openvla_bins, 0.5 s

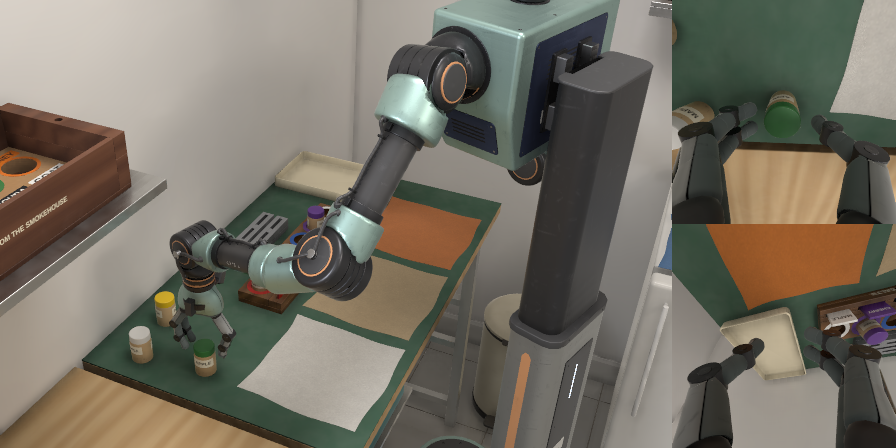R 141 -161 2005, -28 69 67, -61 42 -68, 44, tips 0 -31 146, 12 30 146, -12 30 147. L -254 233 1555, -2 84 54, 91 25 -35, 60, tips 0 39 145, 12 -38 146, -12 -38 146. Base. Camera 1106, 2 -84 -54

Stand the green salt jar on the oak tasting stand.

128 128 128 128 128 128 89 128 128 128 128 128 128 128 128 128 128 128 128 128 128 128 86 128 121 128 128 135 128 128 135 128 128 128 128
